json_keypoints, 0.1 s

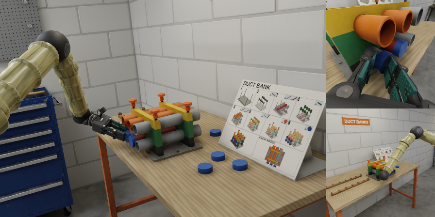R 846 -123 66, 14 -91 -38, -94 -1 -33, 30. Base. Camera -250 -976 526, 84 48 -25, 47 -88 -10
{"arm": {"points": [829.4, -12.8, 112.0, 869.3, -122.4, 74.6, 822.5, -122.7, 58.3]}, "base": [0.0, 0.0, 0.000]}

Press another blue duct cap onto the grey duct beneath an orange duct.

{"arm": {"points": [829.5, -10.6, 112.2, 874.2, -120.2, 76.5, 817.8, -120.6, 56.8]}}
